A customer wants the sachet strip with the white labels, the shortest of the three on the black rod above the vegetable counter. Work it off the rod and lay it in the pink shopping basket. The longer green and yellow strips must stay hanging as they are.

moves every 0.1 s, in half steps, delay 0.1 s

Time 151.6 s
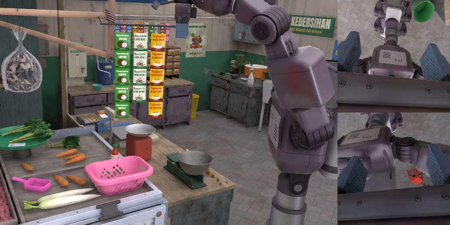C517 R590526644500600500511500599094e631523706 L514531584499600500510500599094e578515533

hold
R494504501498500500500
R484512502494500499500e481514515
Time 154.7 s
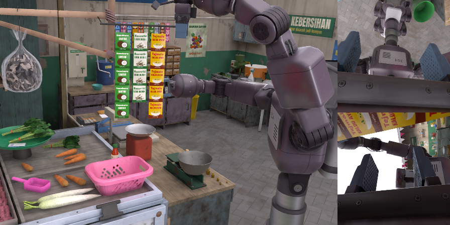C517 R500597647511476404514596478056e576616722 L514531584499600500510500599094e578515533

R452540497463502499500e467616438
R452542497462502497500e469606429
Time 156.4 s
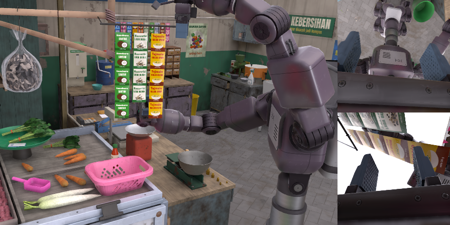C517 R480612643509433426517574435056e562649688 L515530584499600500510500599094e578515533

R472488461491500498500e474498442
R479480464491500498500e480498451
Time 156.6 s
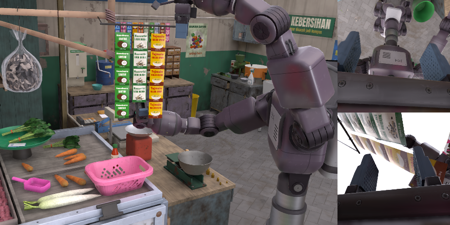C517 R477611639509431428518572433056e558649680 L514531584499600500510500599094e578515533

R486478466e485496464
R493476469496500499500
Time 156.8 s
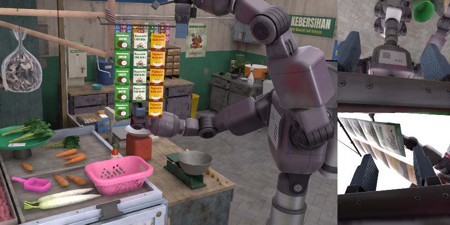C517 R474608634509428431519569430056e555648673 L514531584499600500510500599094e578515533

R496476474
R501478479
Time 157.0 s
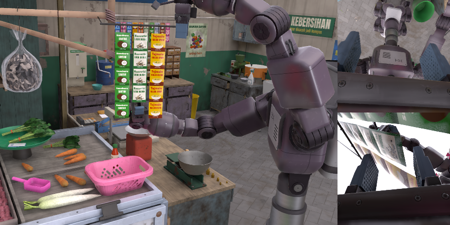C517 R473606630508427432519568429056e555648671 L514531584499600500510500599094e578515533

R502478481
R504480481
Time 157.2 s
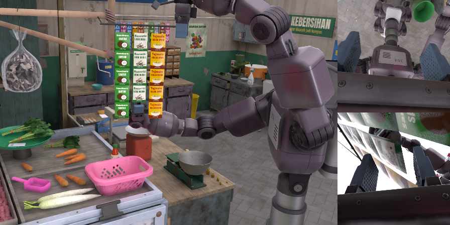C517 R473603628508427432519568429056e554648671 L514531584499600500510500599094e578515533

R504480481
R503486485
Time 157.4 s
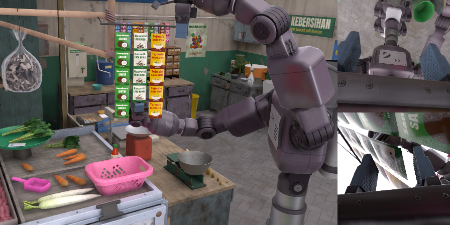C517 R474602627508427432519568429056e554648671 L514531584499600500510500599094e578515533

R500490492
R499494496
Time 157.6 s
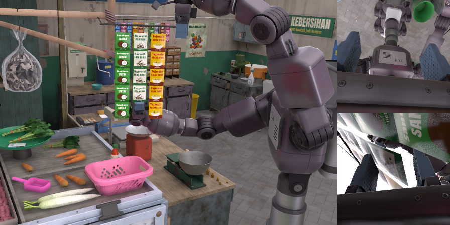C517 R474600625508427432519568429056e554648670 L514531584499600500510500599094e578515533

hold
R502500500500500500460
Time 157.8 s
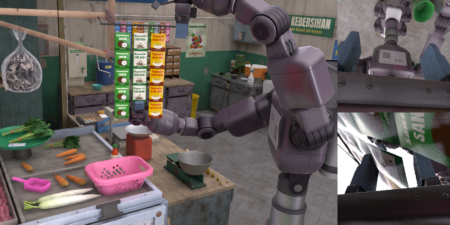C517 R474599624508427432519568429056e554647670 L514531584499600500510500599094e578515533

R502502500500500500460
R500502500500500500460
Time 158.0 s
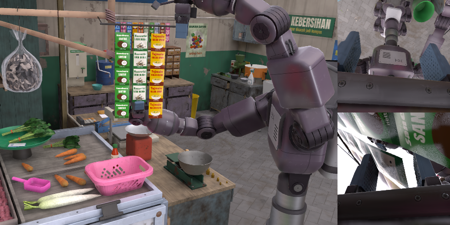C517 R474599624508427432519568429056e554648670 L514531584499600500510500599094e578515533

hold
hold
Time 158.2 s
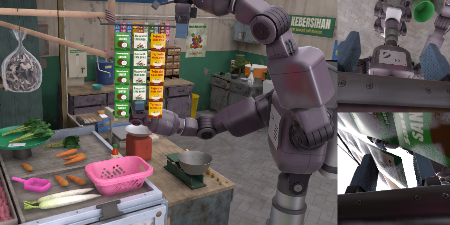C517 R474599624508427432519568429050e554648670 L514531584499600500510500599094e578515533

R500500500500500500460
R500498500500500500490
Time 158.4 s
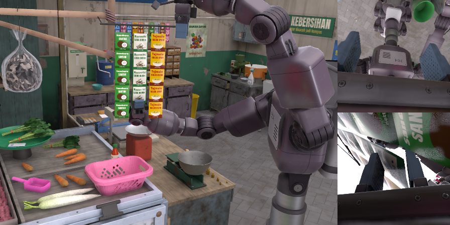C517 R474599624508427432519568429029e554648670 L514531584499600500510500599094e578515533

R500498500500500500484
hold
